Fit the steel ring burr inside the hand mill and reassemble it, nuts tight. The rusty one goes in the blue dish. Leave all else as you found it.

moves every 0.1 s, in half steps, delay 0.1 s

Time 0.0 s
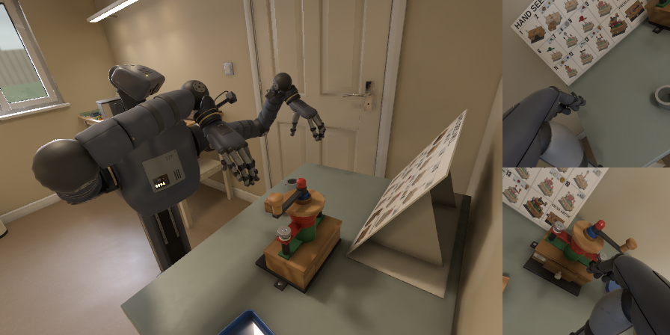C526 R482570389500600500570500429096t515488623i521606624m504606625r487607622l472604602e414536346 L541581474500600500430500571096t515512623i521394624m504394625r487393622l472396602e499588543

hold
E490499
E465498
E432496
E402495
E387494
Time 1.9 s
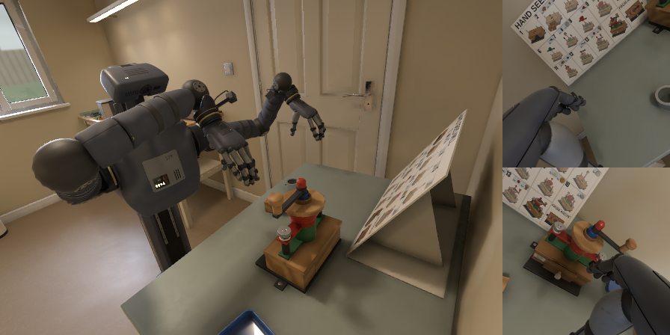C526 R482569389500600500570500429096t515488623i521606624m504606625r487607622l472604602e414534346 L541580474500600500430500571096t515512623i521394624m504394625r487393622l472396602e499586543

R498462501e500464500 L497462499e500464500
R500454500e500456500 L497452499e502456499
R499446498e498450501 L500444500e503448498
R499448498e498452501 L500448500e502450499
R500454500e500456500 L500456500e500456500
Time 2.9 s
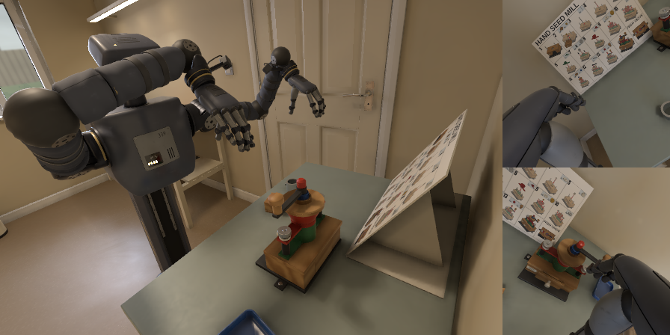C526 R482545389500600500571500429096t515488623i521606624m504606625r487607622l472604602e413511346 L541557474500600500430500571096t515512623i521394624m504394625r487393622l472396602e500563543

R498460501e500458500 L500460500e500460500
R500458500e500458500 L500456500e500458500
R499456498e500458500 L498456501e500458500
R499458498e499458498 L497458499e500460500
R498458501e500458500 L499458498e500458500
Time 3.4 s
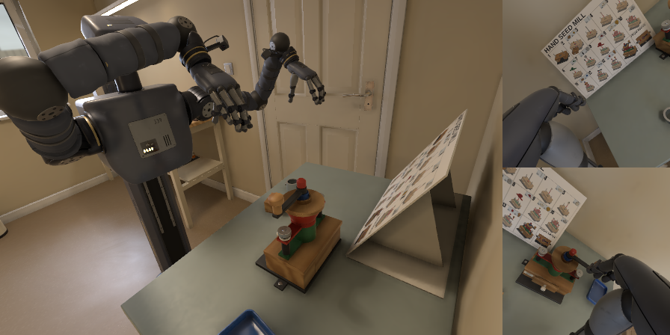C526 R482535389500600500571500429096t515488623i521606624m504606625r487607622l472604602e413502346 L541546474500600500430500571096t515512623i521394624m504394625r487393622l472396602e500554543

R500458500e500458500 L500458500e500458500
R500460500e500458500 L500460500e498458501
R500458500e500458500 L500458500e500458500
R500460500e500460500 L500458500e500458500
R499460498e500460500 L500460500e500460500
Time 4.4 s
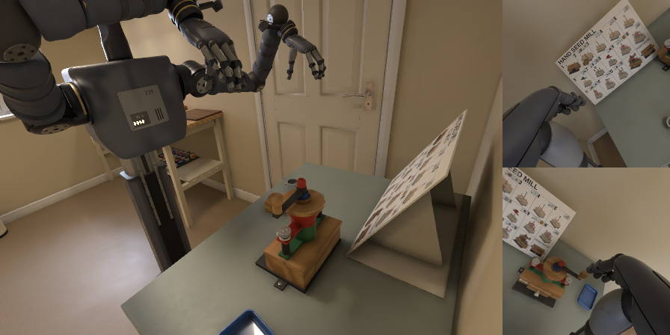C526 R482515389500600500571500429096t515488623i521606624m504606625r487607622l472604602e414480345 L541526474500600500429500571096t515512623i521394624m504394625r487393622l472396602e499533543

hold
hold
R500498500
hold
hold
Ri501500500r500492501l500499501
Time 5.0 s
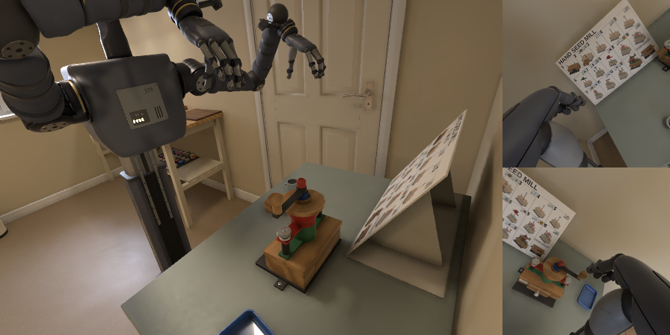C526 R482515389500600500570500429096t515488623i521606624m504606625r487607622l472604602e414480346 L541526474500600500430500571096t515512623i521394624m504394625r487393622l472396602e499533543

Ri502500500m501500500r500462496l502480507
Rm502500500r502438471l505448498
Rm502500500r503449450l507439471
Ri501500500r503477453l505462452
Rl502489465
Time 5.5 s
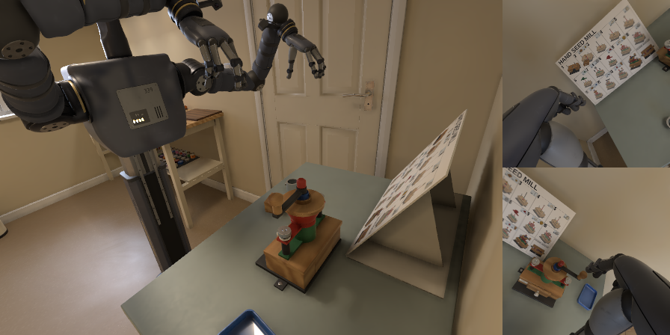C526 R482515389500600500570500429096t515488623i523605624m506606625r490540575l479538576e414480346 L541526474500600500430500571096t515512623i521394624m504394625r487393622l472396602e499533543

Rr500500492l500501484
hold
R507512493t500508501i500489501m500492500r500500499l500500497e496496498
R520532480500498500500t500512501i500485501m500488500e491496494
R535556462t500513501i500487500m500488500e497514488
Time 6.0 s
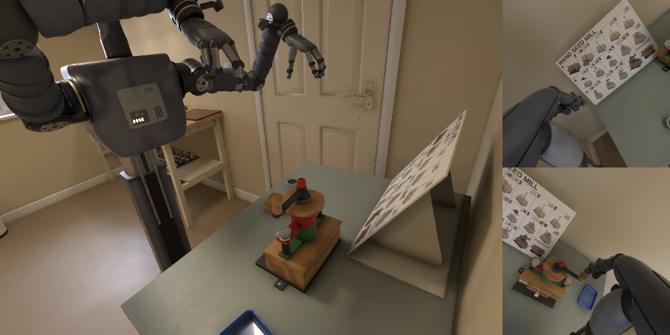C526 R483516388500600500571500429092t515493624i524598626m506601625r490540567l478539560e413480345 L541526474500600500430500571096t515512623i521394624m504394625r487393622l472396602e499533543

R548574449500498500500t500512500i500489500m500488500
R556586444500496500500t500513500i500488500m500488500
R557590441t500512500i500488500m500488500
R557590441501496497500t500512500i500488500m500488500e513568484
R556588444t500510500i500495500m500488500e516572487
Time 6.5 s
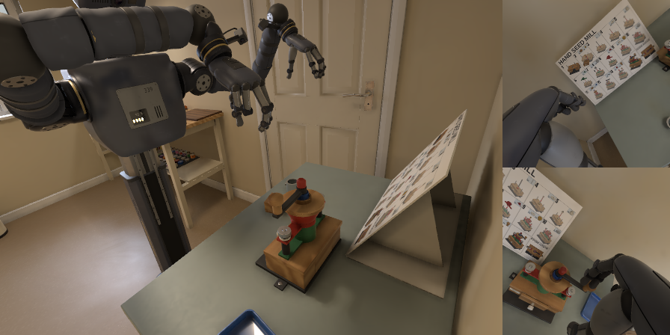C526 R498540373500600500573501432048t515515624i524576625m506579625r490540566l478539560e416493341 L541526474500600500430500571096t515512623i521394624m504394625r487393622l472396602e499533543

R556588444499498498500t500509500i500495500m500495500
R556588444499496498500t500502500i500497500m500495500 L500498500
R551580450t500503500
R542564458499498498500t501509498i500495499m500494498r500500499l501500499
R529542471499498498500t500502500i500499500m500499500l501500500
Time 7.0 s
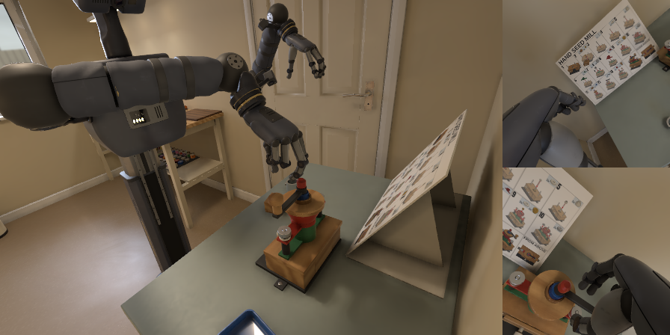C526 R512561359499600500575500434030t515524624i524569625m506570625r490540566l479539559e420507341 L541526474500600500430500571096t515512623i521394624m504394625r487393622l472396602e499533543

R511518488i500501500
hold
hold
R500498500
R502506499t500505500i500495500m500495500
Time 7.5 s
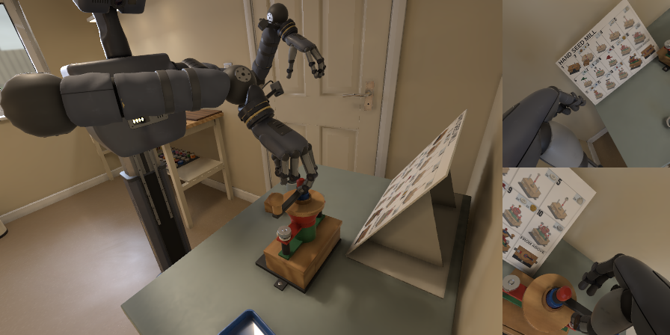C526 R513563358500600500575500434031t515524624i524570625m506570625r490540566l479539559e421509341 L541526474500600500430500571096t515512623i521394624m504394625r487393622l472396602e499533543

R502520499
R500530500t500505500i500495500m500495500
R500530500500502500500t500505500i500495500m500495500
R500524500i500495500m500495500
R500518500t500504500i500495500m500495500
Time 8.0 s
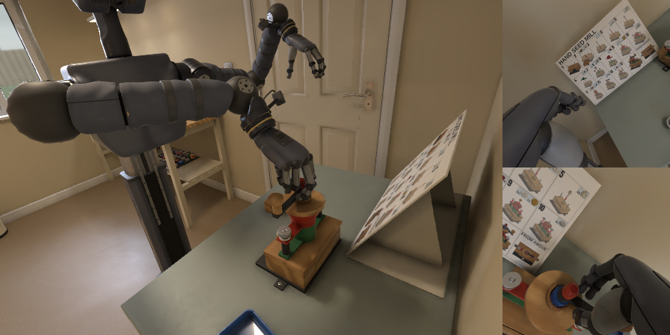C526 R514570358500600500574500433015t515531624i524562625m506562626r490540566l479539559e421512341 L541526474500600500430500571096t515512623i521394624m504394625r487393622l472396602e499533543

R499510498t500504500i500495500m500495500
Rt500505500i500495500m500494500
Rt500502499i500499499m500499499
Rt500507498i499498499m500498498r500500499l500500499
Rt501510496i499497498m500497497r500500497l500500497
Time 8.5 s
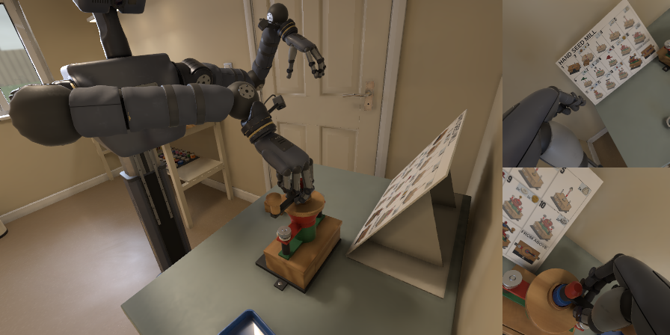C526 R514571358500600500574500433011t515533625i524559625m506559626r490540566l479539559e421513341 L541526474500600500430500571096t515512623i521394624m504394625r487393622l472396602e499533543

Rm500496498
Ri499495499m500495499r500500497l501500497
Rt500508498m500495498r500500497
Rl501501498
Rr500500497l500500498
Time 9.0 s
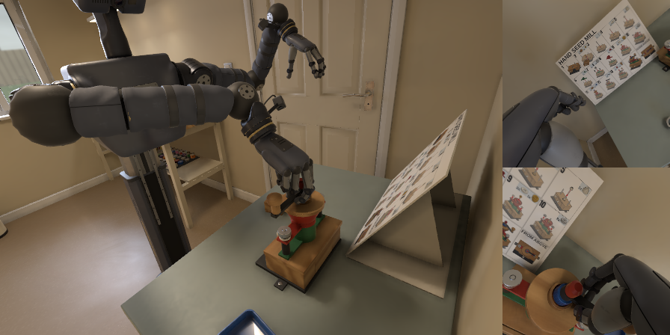C526 R514571358500600500574500433010t515533624i523559626m507558625r491540561l480539555e421513341 L541526474500600500430500571096t515512623i521394624m504394625r487393622l472396602e499533543

hold
R498484501t501509498m499496499r500501497l500500498
R498456501
R500428500
R500414500m500496498r499501499l500501499
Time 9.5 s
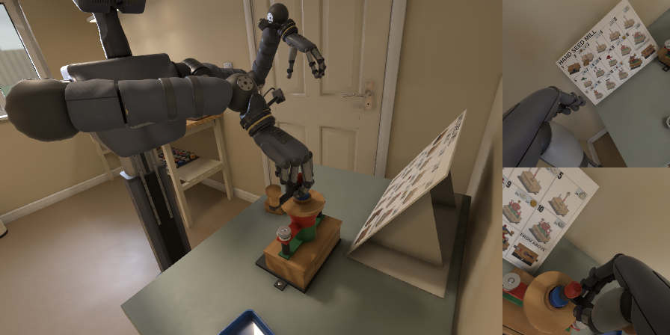C526 R514563358500600500574500433010t515534625i523559626m506558626r491541557l479539552e421509341 L541526474500600500430500571096t515512623i521394624m504394625r487393622l472396602e499533543

R500408500
R500408500
R501410502r500501499l500501499
R498410501
R496432515500494500500
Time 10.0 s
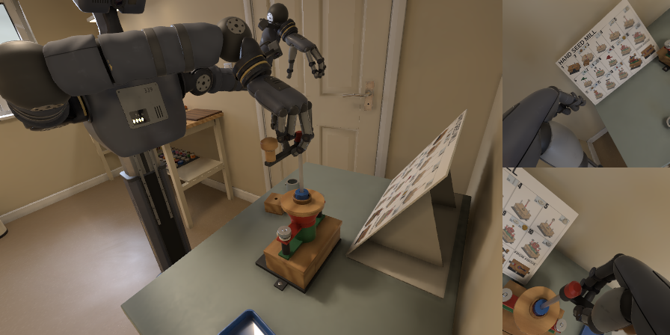C526 R514539358500600500574500433010t515534625i523559626m506558625r490542556l478541551e420497343 L541526474500600500430500571096t515512623i521394624m504394625r487393622l472396602e499533543

R492470542500486500500
R486516569500480500500
R482550591500474500500
R481570601497470499500
R480576604497468499500
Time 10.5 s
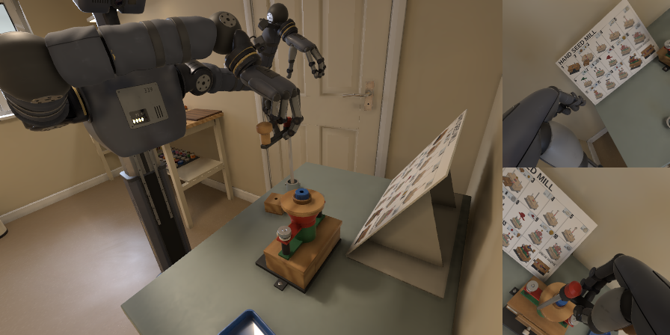C526 R510544376500600499586499449010t515534625i523559626m506558625r490542556l478541551e421498344 L541526474500600500430500571096t515512623i521394624m504394625r487393622l472396602e499533543

R479574603500470500500
R480570597500472500500
R482564589500474500500e523536516
R484556578500476500500e524538518
R487546564500480500500e520532516
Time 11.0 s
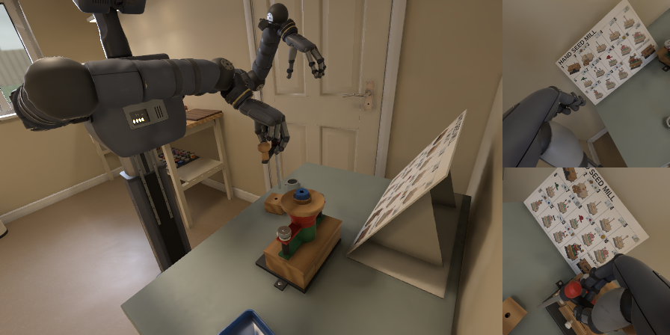C526 R505562401501600498596498472010t515534625i523559626m506558625r490542556l478541551e427507348 L541526474500600500430500571096t515512623i521394624m504394625r487393622l472396602e499533543

R488538551500484500500e516530513
R492534534500488500500e512538511
R495528518e506540506
R498524508e503532501
R499520503e501528502
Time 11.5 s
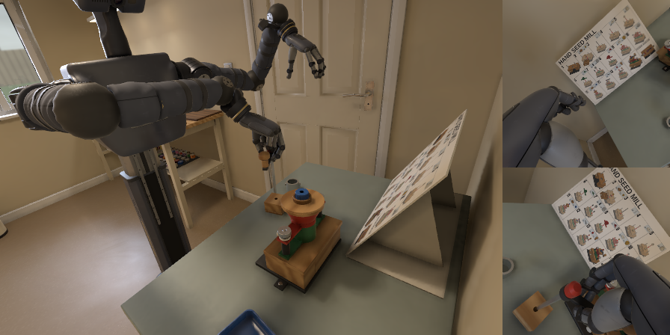C526 R504571409501600498598498481010t515534625i523559626m506558625r490542556l478541551e430516350 L541526474500600500430500571096t515512623i521394624m504394625r487393622l472396602e499533543

R498514501e497530499
R497510499e497530499 Le498500501
R499506498e497520499
hold
hold
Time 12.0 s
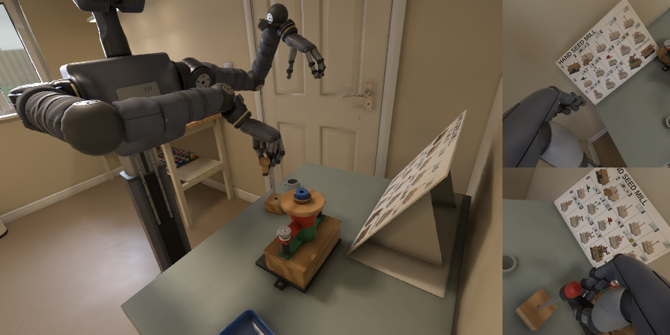C526 R504574409501600498598498481010t515534625i523559626m506558625r490542556l478541551e429522350 L541526474500600500430500571096t515512623i521394624m504394625r487393622l472396602e499532543

hold
hold
R498498501
Rt500509497r500501500l500501500
hold
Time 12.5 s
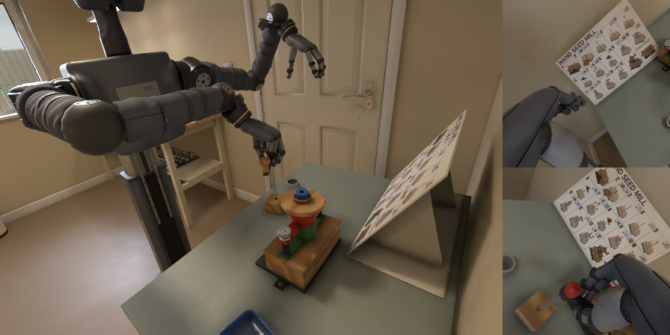C526 R504574409501600498598498481010t515534625i523559626m506558625r490542556l478542551e429522350 L541526474500600500430500571096t515512623i521394624m504394625r487393622l472396602e499532543

hold
hold
hold
R500500500
R502500499
R503502498
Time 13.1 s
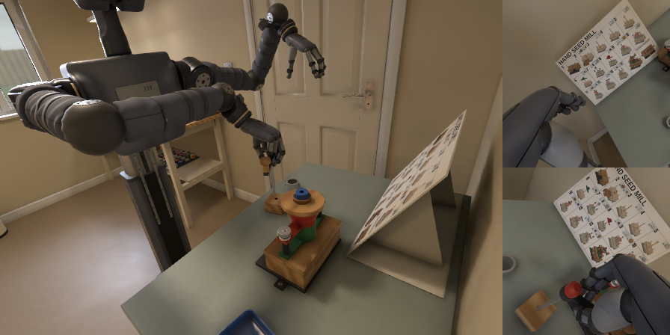C526 R504574409501600498598498481010t515534624i523559626m506558625r490543556l478542551e430522350 L541526474500600500430500571096t515512623i521394624m504394625r487393622l472396602e499532543

R503502498
R503504498
R502504499
R500506500
R500506500
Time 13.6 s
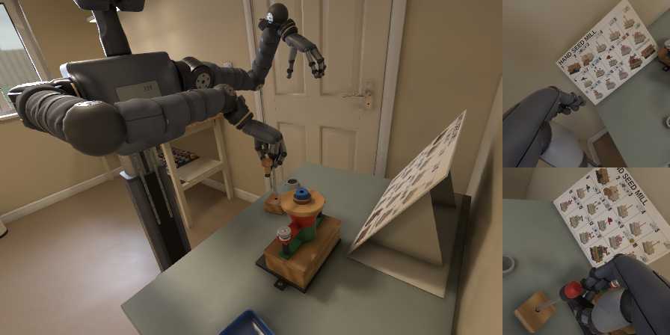C526 R505575409501600498598498481010t515534624i523559626m506558625r490543556l478542551e430522351 L541526474500600500430500571096t515512623i521394624m504394625r487393622l472396602e499532543

R500508500
R499508498
R499506498
hold
hold
